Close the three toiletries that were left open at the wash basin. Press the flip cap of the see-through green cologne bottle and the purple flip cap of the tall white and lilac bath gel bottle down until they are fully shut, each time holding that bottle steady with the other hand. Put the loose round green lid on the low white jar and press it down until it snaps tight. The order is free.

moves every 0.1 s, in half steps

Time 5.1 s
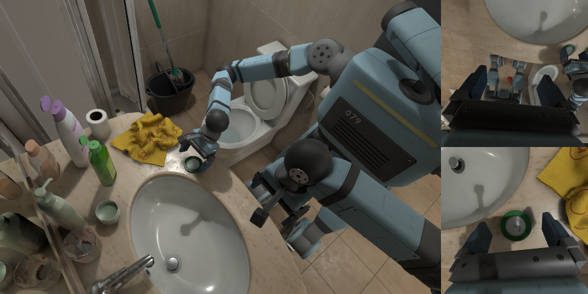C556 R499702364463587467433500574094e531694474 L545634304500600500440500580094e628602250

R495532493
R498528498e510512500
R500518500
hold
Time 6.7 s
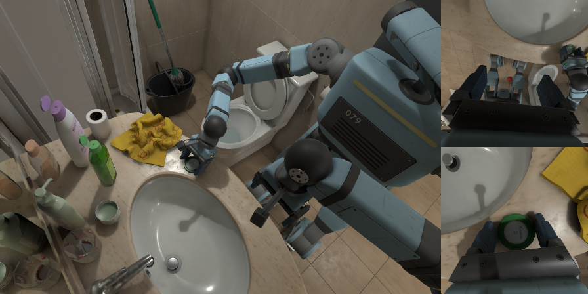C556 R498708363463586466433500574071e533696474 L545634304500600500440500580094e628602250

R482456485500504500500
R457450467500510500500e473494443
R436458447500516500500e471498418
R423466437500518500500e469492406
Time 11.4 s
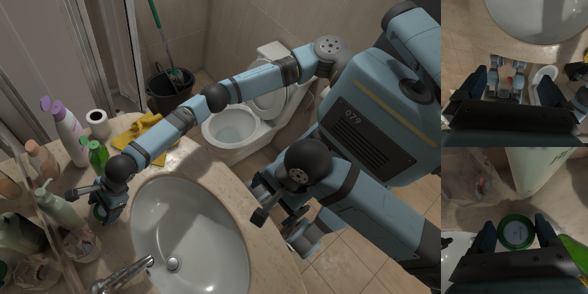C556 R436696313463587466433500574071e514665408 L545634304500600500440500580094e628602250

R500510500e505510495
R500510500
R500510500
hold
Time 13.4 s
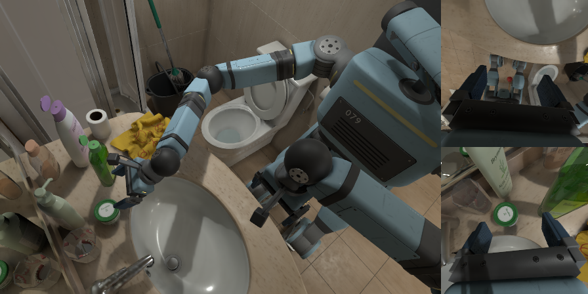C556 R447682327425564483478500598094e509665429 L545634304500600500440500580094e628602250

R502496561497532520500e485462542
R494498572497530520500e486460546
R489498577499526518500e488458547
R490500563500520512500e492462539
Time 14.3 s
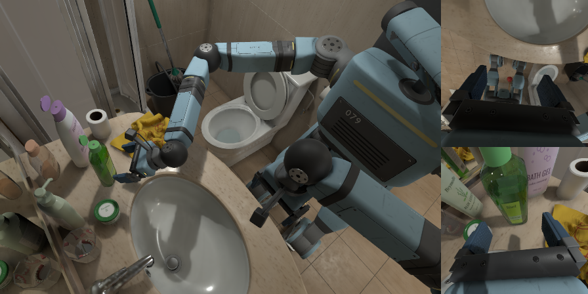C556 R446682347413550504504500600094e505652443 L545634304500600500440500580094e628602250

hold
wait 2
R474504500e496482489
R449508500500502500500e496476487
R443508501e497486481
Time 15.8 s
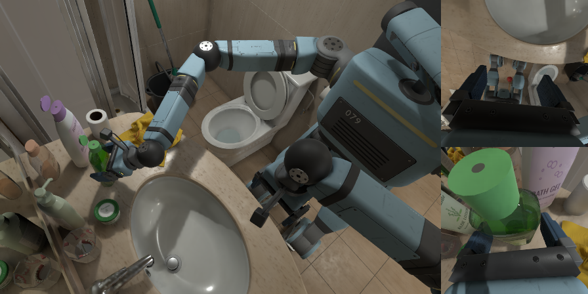C556 R429684347413550505505500600077e504645437 L545634304500600500440500580094e628602250

R500500500500500500460
R500500500500500500490
R500500500500500500490
R500500500500500500490
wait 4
R506480501500498500500
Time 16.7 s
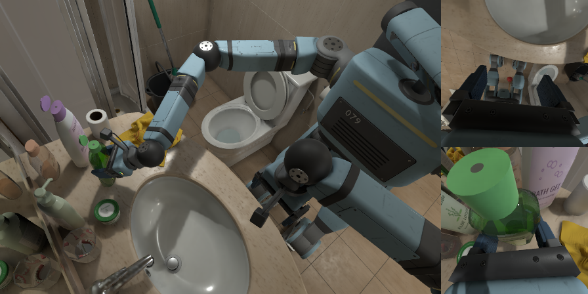C556 R430684347414550504505500600065e504645437 L545634304500600500440500580094e628602250

R518460503500494500500
R546448505498482500500
R571448510500472500500
R583452514500468500500
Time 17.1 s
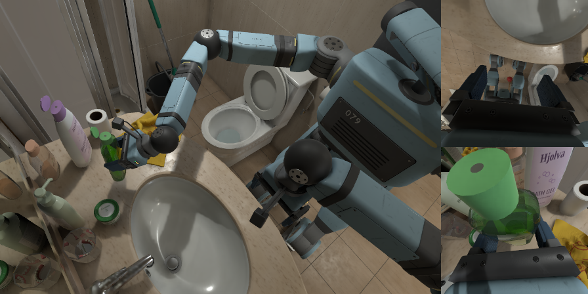C556 R441673348414550491489500599065e504641447 L545634304500600500440500580094e628602250

R585460512500466500500 L499500504500502500460
R587468512500464500500 L488504514497508504460
R589478515500466500500 L477508531495514507460
R590490517500466500500 L466510549492522513460
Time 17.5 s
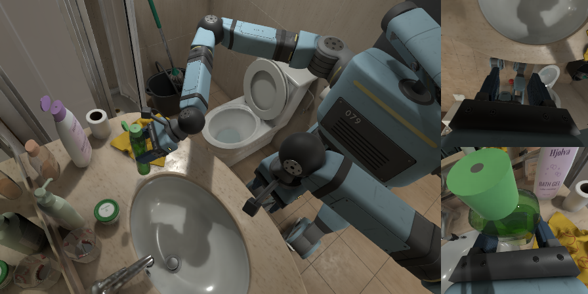C556 R461667351419550469464500593065e507638464 L541635309496600498446500584054e625602252

R592498519500464500500 L455514562491528517460
R594508521500464500500 L451516565491530517460
R596514522500466500500 L451514565493530517460
R596514520500466500500e523496558 L450514567493530519475
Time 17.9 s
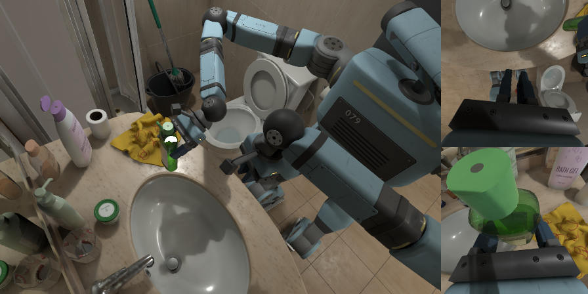C556 R481669356430550449441500580065e511638478 L530639323482598494467500594014e617603261

R596516520498464500500e525496555 L452514567495530519500
R594516521498464500500e527502555 L452514567497532520500
R589520523500466500500e526500549 L450514569497532520500
R576528519500466500500 L446516570497530520500
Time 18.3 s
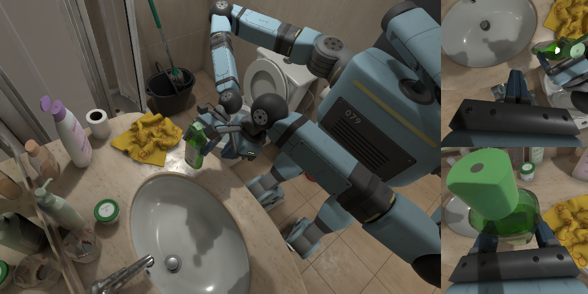C556 R499673360444550434424500565065e517638490 L520642336469595496488500599000e609605271

R561532514500466500500 L440516567499528518500
R543536511500474500500 L431518560500522514500
R525534506500482500500 L425520550500514510500
R514530502500490500500 L438518534
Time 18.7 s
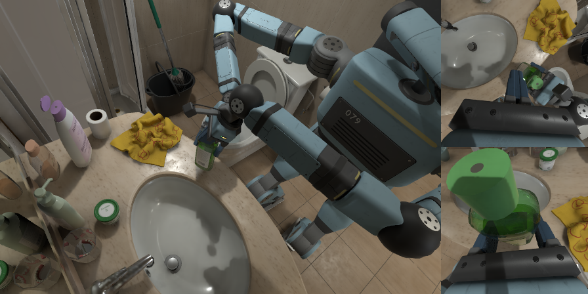C556 R509681363459550424412500548065e520639496 L504646351459591502505500600000e600610284

R506526501500496500500 L459510518
R504514501 L481504507502500502500
L496500501
hold
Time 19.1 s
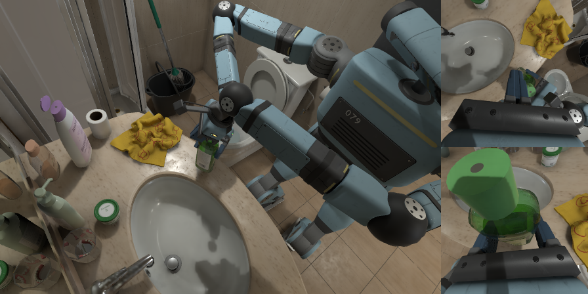C556 R510684363459550423412500547065e521640496 L500647352458591502505500600000e598612289

hold
L500500500
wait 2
L508510513
L516520527
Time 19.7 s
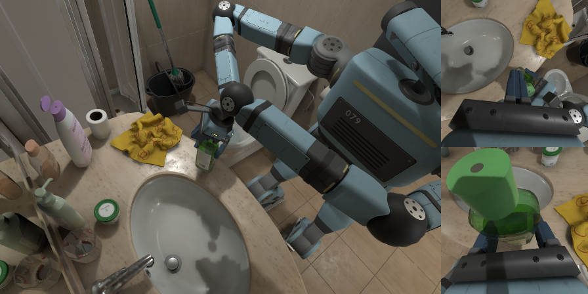C556 R510684363459550424412500547065e521640496 L501649354458591502505500600000e598612289

L520518536
L520508538
L520504536
L519504533
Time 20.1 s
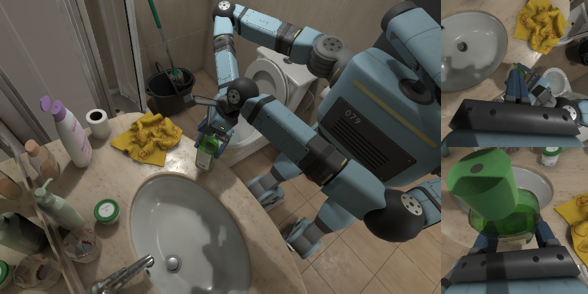C556 R510684363459550423412500547065e521640496 L505651362458591502505500600000e597612291

L514506527
L511510522
L506514513
L503516505
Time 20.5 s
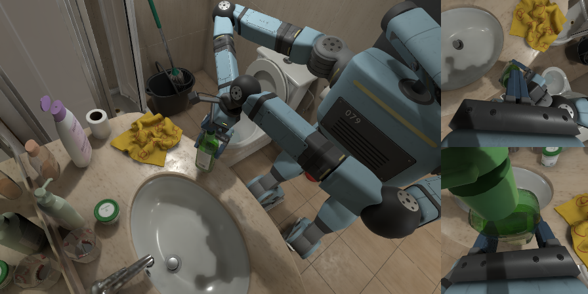C556 R510684363459550423412500547065e521640496 L507653366458591502505500600000e596612293

L502516500
L500516500
hold
hold
L498516500
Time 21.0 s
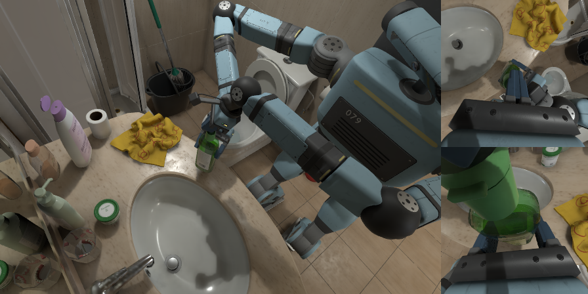C556 R510684363459550423412500547065e521640496 L508654366457590502505500600000e596613293

hold
hold
L509492495
R498494500 L524466490
R492476499500504498500 L546442477
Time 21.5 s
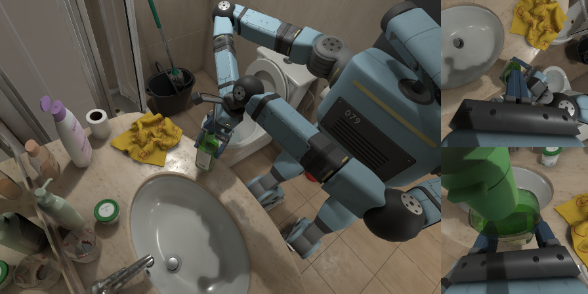C556 R510684363460550424412500547065e521640496 L510651365458591502505500600000e598611291

R487454496500510500500 L570436467
R467448489500522502500 L586444457
R442456482500532502500 L591454452
R417472474500536500500e470494446 L589462452
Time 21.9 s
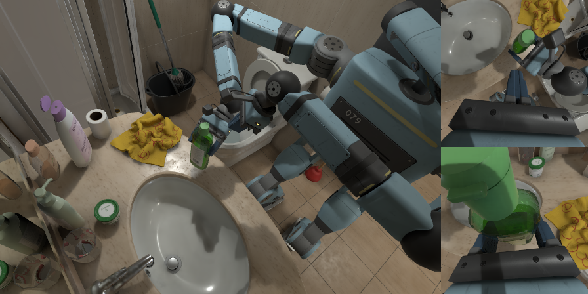C556 R502674361448550431420500560065e518638492 L527639357457590502505500600000e607602275

R404482470500538500500e467496440 L584464455
R395486471500538502500e470500438 L567472464
R393488470500538502500e471504430 L546478477
R393490470498538500500e473504431 L524490490
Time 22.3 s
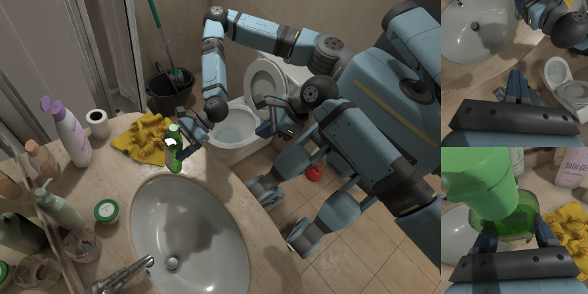C556 R479671354430550449440500580065e511638477 L542632349457590502505500600000e616598264

R393492470498538500500e474498423
R395492471500538500500e477502419 L500500500
R399496473500538500500e481506420
R402506478500538502500e485506420
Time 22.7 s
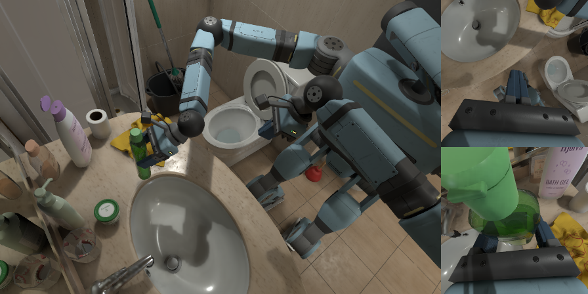C556 R456670347419551471466501594065e506639460 L543632348458591502505500600000e617598263

R406518482500536502500
R411530489500536500500
R418538493502536500500
R436538496502530502500
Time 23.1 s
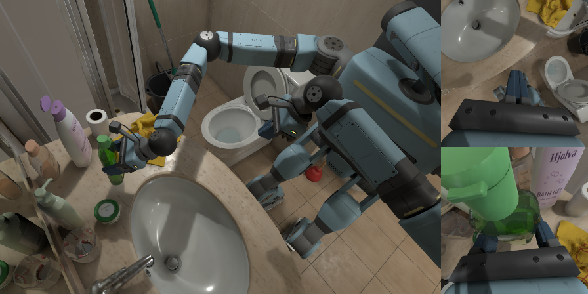C556 R436675344414551494493500600065e504642442 L543632348458591502505500600000e617598263

R454536498500522502500
R476532500500512500500
R492528501
R500516500
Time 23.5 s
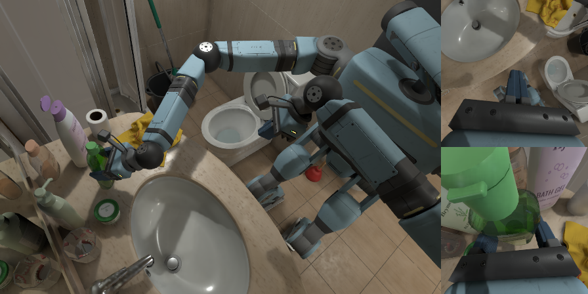C556 R429683344414550504504500600065e504645435 L543632348458591502505500600000e617598263

R500506500500500500529
hold
hold
hold
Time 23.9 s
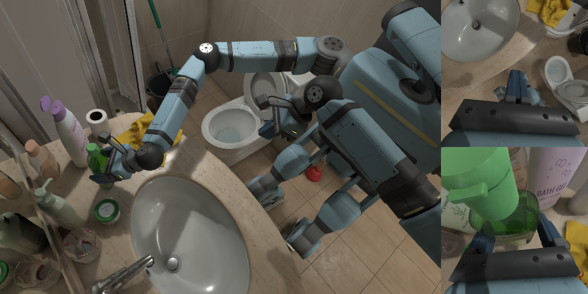C556 R429684344414550504504500600088e505645435 L543632348458591502505500600000e617598263

hold
hold
hold
hold
R522496502
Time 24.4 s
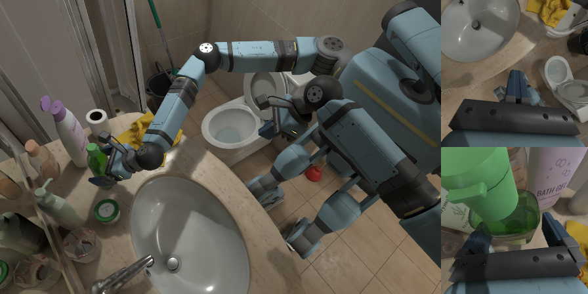C556 R430684344414550504504500600094e505645435 L543632348458591502505500600000e617598263

R544488503500498500500
R558472516500490502500
R560458532500482502500
R538448551500476502500
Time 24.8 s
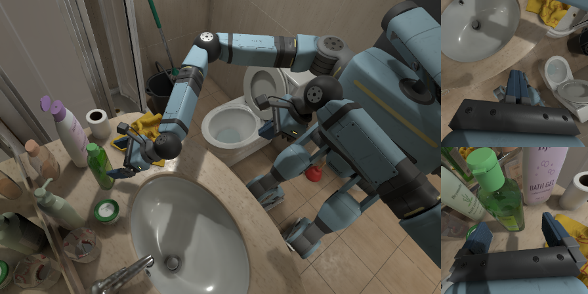C556 R442677349413549495494500600094e504643445 L543632348458591502505500600000e617598263

R512442563499472504500
R487440569499474508500
R466442569498478512500
R448450560498486514500
